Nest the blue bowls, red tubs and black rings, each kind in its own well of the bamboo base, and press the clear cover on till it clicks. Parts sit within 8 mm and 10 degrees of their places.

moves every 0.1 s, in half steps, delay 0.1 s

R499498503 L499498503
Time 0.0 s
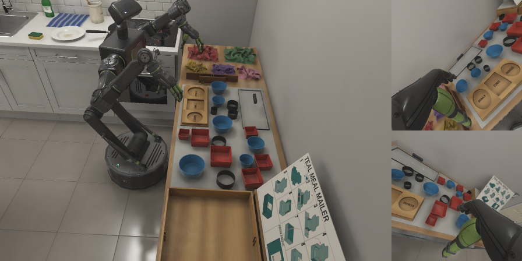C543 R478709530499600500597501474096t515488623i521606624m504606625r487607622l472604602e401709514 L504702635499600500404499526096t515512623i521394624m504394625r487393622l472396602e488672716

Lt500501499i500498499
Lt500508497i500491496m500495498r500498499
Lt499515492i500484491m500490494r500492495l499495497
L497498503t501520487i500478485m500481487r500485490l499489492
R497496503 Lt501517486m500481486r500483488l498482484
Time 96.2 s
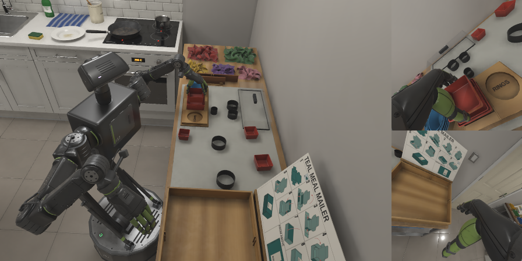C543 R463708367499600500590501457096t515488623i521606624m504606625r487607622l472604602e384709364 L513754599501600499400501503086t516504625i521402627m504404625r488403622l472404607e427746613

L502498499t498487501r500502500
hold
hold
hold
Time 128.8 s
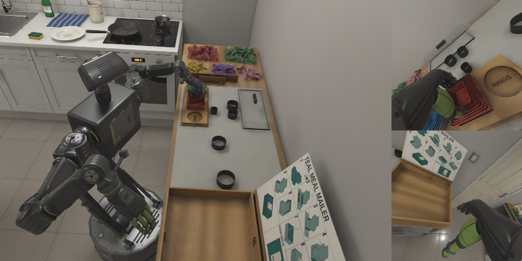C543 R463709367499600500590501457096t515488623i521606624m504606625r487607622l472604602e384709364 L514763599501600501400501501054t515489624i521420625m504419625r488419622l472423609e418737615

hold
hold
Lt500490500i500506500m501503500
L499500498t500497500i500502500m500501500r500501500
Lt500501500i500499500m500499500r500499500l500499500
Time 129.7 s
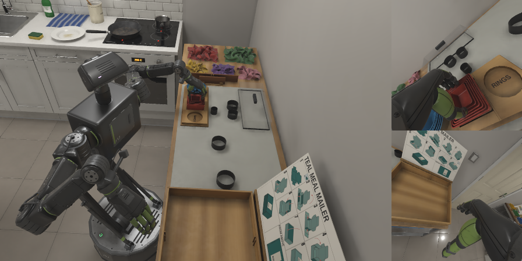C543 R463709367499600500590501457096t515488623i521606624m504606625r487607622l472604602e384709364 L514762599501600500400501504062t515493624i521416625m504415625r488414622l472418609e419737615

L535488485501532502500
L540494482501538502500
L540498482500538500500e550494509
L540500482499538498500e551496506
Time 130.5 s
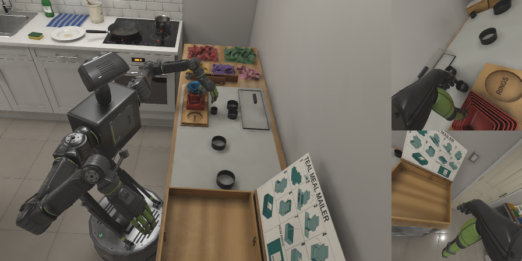C543 R463709367499600500590501457096t515488623i521606624m504606625r487607622l472604602e384709364 L530761592500600500416500555068t515495624i521412625m504412625r488412622l472410608e439732619

L538508483500538500500
L537516484500536500500
L534522483501532497500
L526520489501524497500
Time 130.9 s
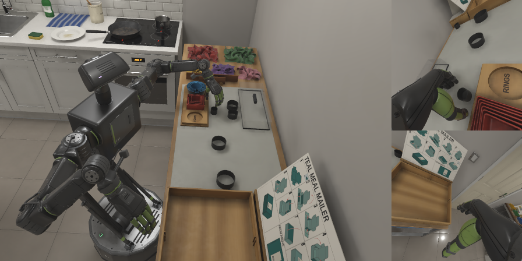C543 R463709367499600500590501457096t515488623i521606624m504606625r487607622l472604602e384709364 L539764588499600500434499575068t515495624i521412625m504412625r488412622l472410608e451728619

L515512494500516500500
L505506496
hold
L498498501
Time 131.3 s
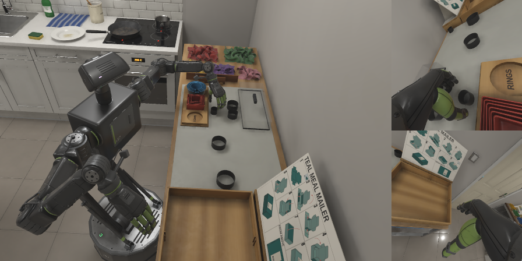C543 R463709367499600500590501457096t515488623i521606624m504606625r487607622l472604602e384709364 L542767587500600500442500582068t515495624i521412625m504412625r488412622l472410608e457725618

hold
L500500500t500495500i500505500m500505500r500504500l500507501
L497510499
L496522500t500495500i500505500m500505500r500504500l500506500
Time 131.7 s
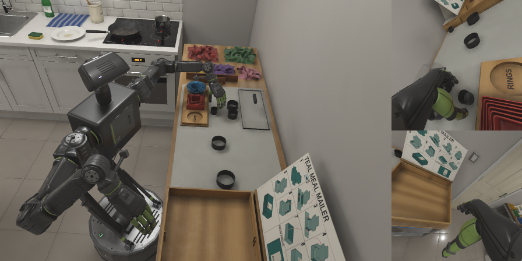C543 R463709367499600500590501457096t515488623i521606624m504606625r487607622l472604602e384709364 L542767587500600500442500582064t515493624i521414625m504414625r488413622l472414609e457725618

L496530500t500495500i500505500m500505500r500505500l500505500e491512500
L498534501i500505500m500505500r500505500l500505500
L500526500499500498500t500496500i500505500m500505500r500505500l500506500
L499516498t500496500i500505500m500505500r500505500l500505500
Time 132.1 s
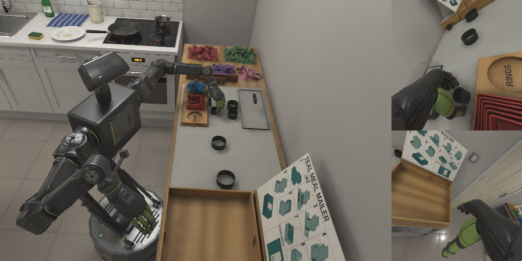C543 R463709367499600500590501457096t515488623i521606624m504606625r487607622l472604602e384709364 L541774587500600500442500581052t515488624i521421625m504420625r488419622l472421609e456727618

Lt500496500i500505500m500505500r500505500l500505500
L497500499t500496500i500505500m500505500r500505500l500505500
Lt500496500i500505500m500505500r500506500l501505500
Lt500496500i500505500m500505500r500506500l501505500
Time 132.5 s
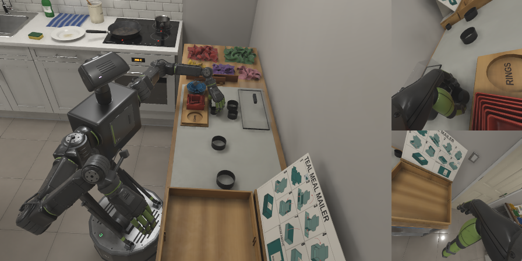C543 R463709367499600500590501457096t515488623i521606624m504606625r487607622l472604602e384709364 L541775587500600500442500582041t515483624i521426625m504426625r488425622l472427609e456727618

Lt500495500i500505500m500505500r500506500l500505500
Lt500500499i500501500m500502500r500506500l500505500
Lt500495499i500502499l500501500
Lt501489498i500505499m500501499
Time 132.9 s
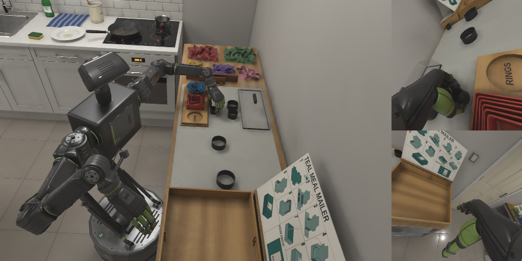C543 R463709367499600500590501457096t515488623i521606624m504606625r487607622l472604602e384709364 L541775587500600500442500582038t515483624i521429626m504430626r488433622l472433609e456727618

Lt501485498i500507499m500503499
Li500507499
Li500509498m500505498r500501500l500501500
Lm501506498
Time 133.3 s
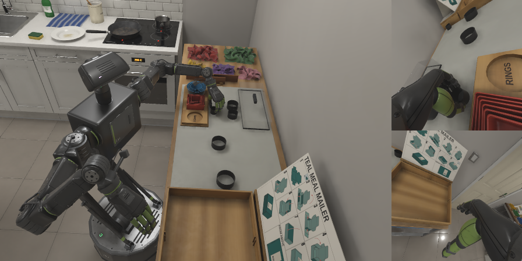C543 R463709367499600500590501457096t515488623i521606624m504606625r487607622l472604602e384709364 L541775587500600500442500582036t515480624i521429626m504429626r488434622l473432609e456727618

hold
Lt500487498
L497496499
hold
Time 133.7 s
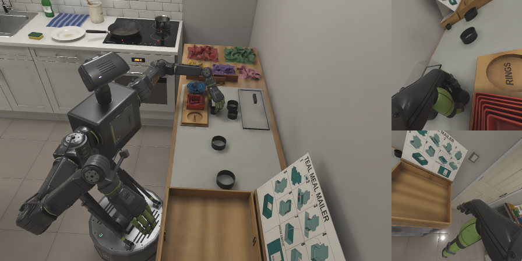C543 R463709367499600500590501457096t515488623i521606624m504606625r487607622l472604602e384709364 L541775587500600500442500582035t515480624i522430625m504429625r488435622l473433609e456727618

L497488499
L499474498
L491452495
L479430487
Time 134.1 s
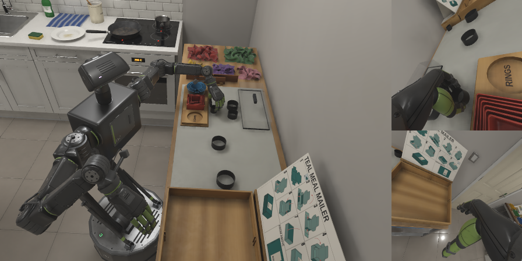C543 R463709367499600500590501457096t515488623i521606624m504606625r487607622l472604602e384709364 L541772587500600500442500582035t515480624i522430625m504429625r488435622l473433609e456727618

L459426476
L441438465e469516503
L429464457501500502500e457526501
L420494452e445528500
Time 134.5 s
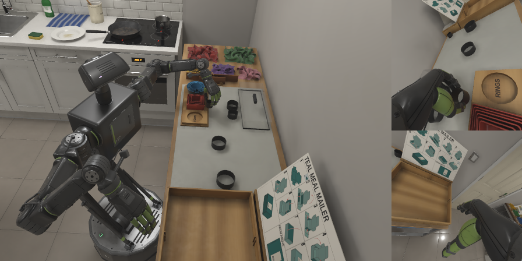C543 R463709367499600500590501457096t515488623i521606624m504606625r487607622l472604602e384709364 L531758581501600500442500581035t515480624i522430625m504429625r488435622l473433609e451728619

L420522452t502486498m500505499e440524498
L428540455e437526495
L443540466
L464528477
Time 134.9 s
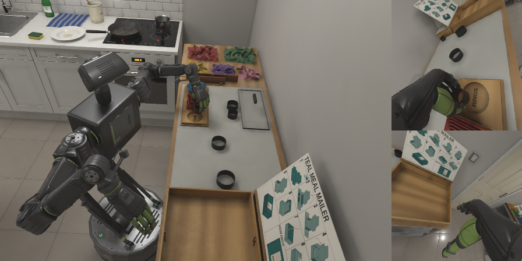C543 R463708367499600500590501457096t515488623i521606624m504606625r487607622l472604602e384709364 L515763572500600500442500581035t516480625i522430625m504429625r488435622l473433609e438734618

L482516488
L494506496
hold
hold
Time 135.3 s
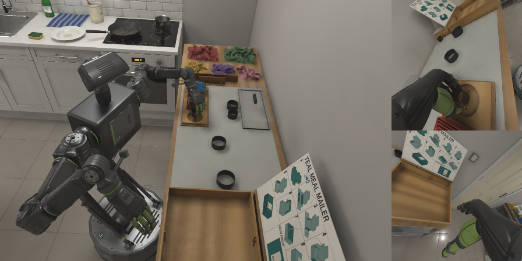C543 R463709367499600500590501457096t515488623i521606624m504606625r487607622l472604602e384709364 L511767569500600500442500582035t516480625i522430625m504429626r488435622l473433609e433736618

hold
hold
hold
L502500499
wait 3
L501506502
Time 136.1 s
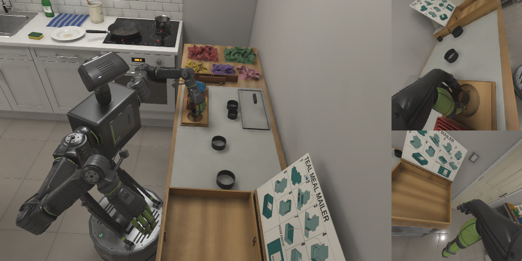C543 R463709367499600500590501457096t515488623i521606624m504606625r487607622l472604602e384709364 L512767569500600500442500582035t516480625i522430625m504429626r488435622l473433609e433735618

L503514503501500497500
L503522503
L500526500
L500520500499500498500
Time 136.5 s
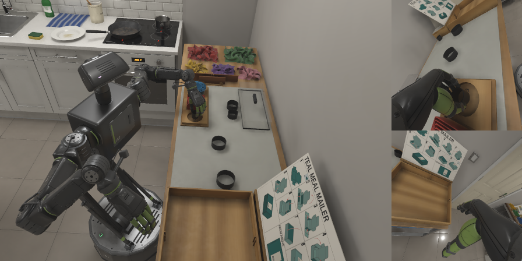C543 R463709367499600500590501457096t515488623i521606624m504606625r487607622l472604602e384709364 L512771570501600500442500582035t516480625i522430625m504429626r488435622l473433609e432736618

L500512500
L500504500
hold
hold
L500502500t500493499i499504499m500503499e499508498
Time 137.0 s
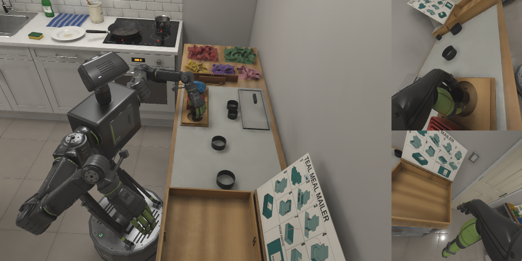C543 R463709367499600500590501457096t515488623i521606624m504606625r487607622l472604602e384709364 L512773570502600500442501582035t516480625i522430625m504429626r488435622l473433609e431736617

Lt500499500i500501500m500501500
L500500500t500502500i500498500m500498500r500498500l500498500
L500498500t500504500i500496500m500495500r500495500l500495500
L500488500t500509500i500489500m500489500r500484500l500483500
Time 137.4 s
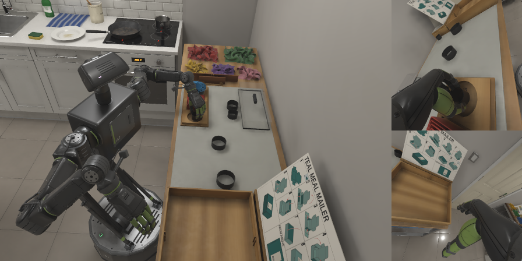C543 R463709367499600500590501457096t515488623i521606624m504606625r487607622l472604602e384709364 L512773570502600500442501582039t516482625i521428626m504428626r488434622l473432609e431737617

L500474500501500502500t500518500i500480500m500481500r500476500l500478499
L500450500t500514500i500484500m500485500r500481500
L500432500499500503500t500508499r500488499e521490504
L501428497e526492504
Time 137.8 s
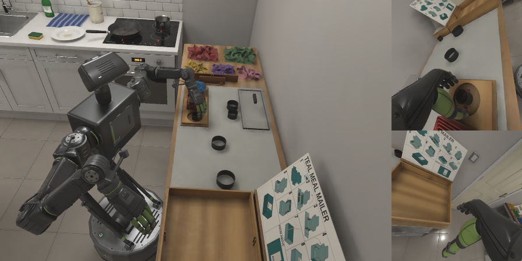C543 R463709367499600500590501457096t515488623i521606624m504606625r487607622l472604602e384709364 L512766570501600500442500582073t516498625i521409626m504410626r488411622l472410609e433735618

L502436499e526490504
L500454500t499500500
L500470500
L500486500
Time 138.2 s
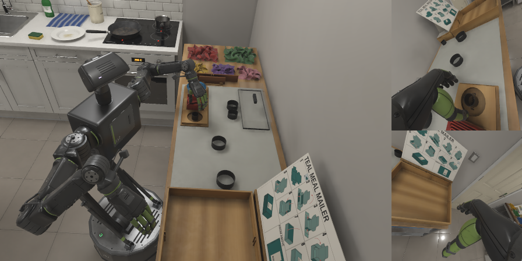C543 R463709367499600500590501457096t515488623i521606624m504606625r487607622l472604602e384709364 L512754570500600500442500582074t515498624i521409626m504409626r488408621l472410608e437734618

Lt500499500
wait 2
B500500497
B500500487
B499500473
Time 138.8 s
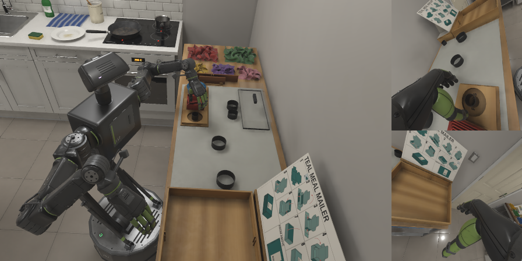C543 R463709367499600500590501457096t515488623i521606624m504606625r487607622l472604602e384709364 L512753570500600500442500582073t515497624i521409626m504409626r488408621l472410608e438733619

B499500459
B499500448
B498499439
B498499432
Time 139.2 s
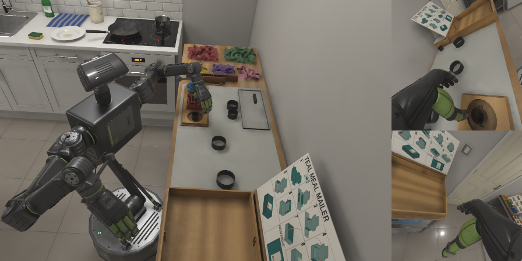C543 R447709361499600500585501447096t515488623i521606624m504606625r487607622l472604602e369709368 L520753557500600500452500588073t515497624i521409626m504409626r488408621l472410608e451733614

B498500427
B498500425
B498499427
B498499432
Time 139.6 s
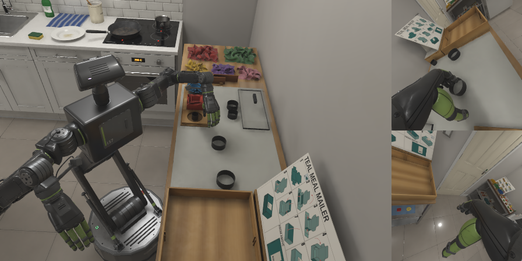C543 R417709356499600500571501430096t515488623i521606624m504606625r487607622l472604602e341709379 L529753532500600500472500596073t515497624i521409626m504409626r488408621l472410608e474733602

B498500439
B499500448
B499500459
B499500472
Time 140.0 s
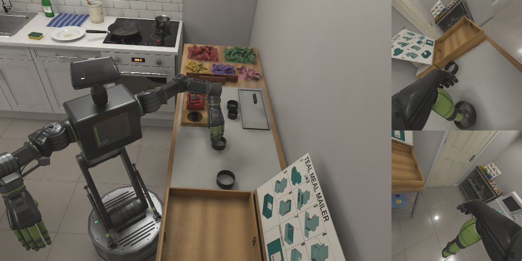C543 R389709356500600501557501418096t515488623i521606624m504606625r487607622l472604602e320709393 L532753509500600500490500600073t515497624i521409626m504409626r488408621l472410608e492733588

B500500487
hold
hold
hold
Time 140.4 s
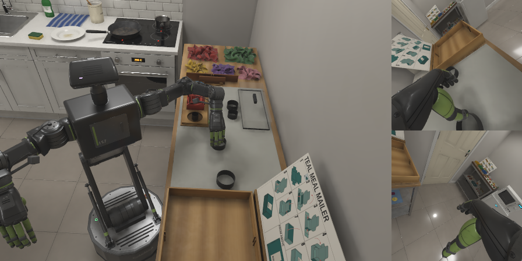C543 R382709357500600501553501415096t515488623i521606624m504606625r487607622l472604602e314709398 L533753502500600500495500600073t515497624i521409626m504409626r488408621l472410608e497733583

hold
L513494490500496500500
L533488475500490500500
L558480457500482500500
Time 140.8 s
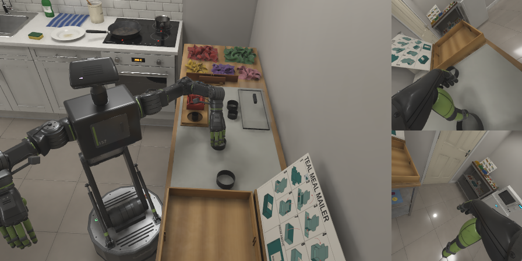C543 R382709357499600501553501415096t515488623i521606624m504606625r487607622l472604602e314709397 L534753501500600500494500600073t515497624i521409626m504409626r488408621l472410608e497733583

L577474442500474500500
L587474435500472500500e571460447
L587478435500472500500e566460442
L587480435499470498500e559458441
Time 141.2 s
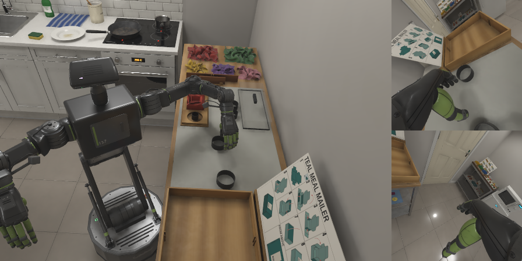C543 R382709357499600501553501415096t515488623i521606624m504606625r487607622l472604602e314709397 L549748490499600500478500597073t515497624i521409626m504409626r488408621l472410608e510725574

L588480433499470498500e556454438
L589482435499470498500e551456432
L589488435499470498500
L589490435499470498500
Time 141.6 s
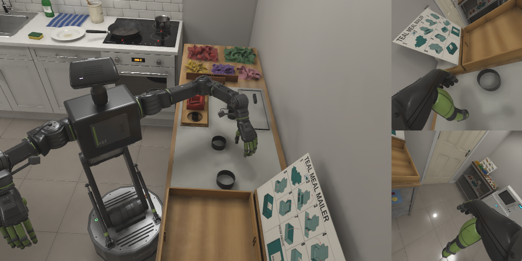C543 R382709357499600501553501415096t515488623i521606624m504606625r487607622l472604602e314709397 L569745476499600500457499590073t515497624i521409626m504409626r488408621l472410608e523715561

L589492435499470498500
L589496435499470498500e532462409
L589498435499470498500e529462398
L586500438499472498500
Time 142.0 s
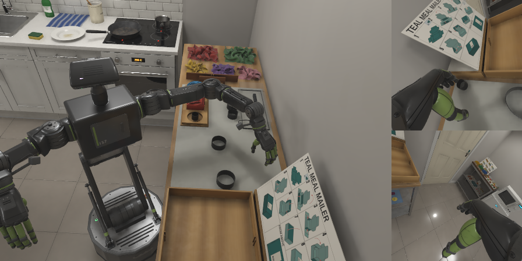C543 R382709357499600501553501415096t515488623i521606624m504606625r487607622l472604602e314709397 L588744461499600500438499579073t515497624i521409626m504409626r488408621l472410608e531707542

L578504444499474498500
L558502457499480498500
L536500473501486497500
L518498490
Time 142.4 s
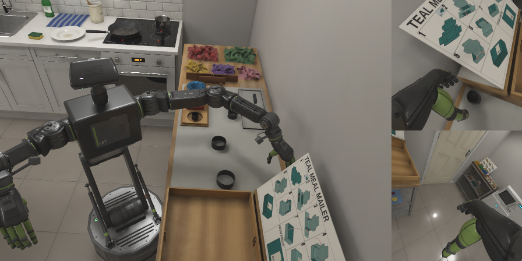C543 R382709357499600501553501415096t515488623i521606624m504606625r487607622l472604602e314709398 L604745449499600500425499566073t515497624i521409626m504409626r488408621l472410608e535702520

L504498500499498498500
hold
hold
L498498501
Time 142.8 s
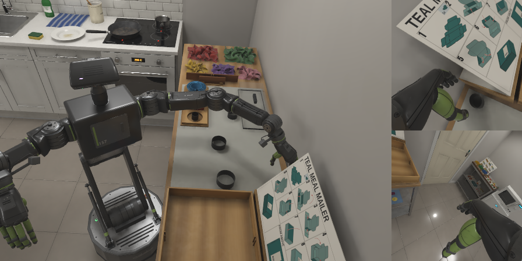C543 R382709357499600501553501415096t515488623i521606624m504606625r487607622l472604602e314709398 L607745448500600500423500564073t515497624i521409626m504409626r488408621l472410608e535702516

hold
hold
L496496502
hold
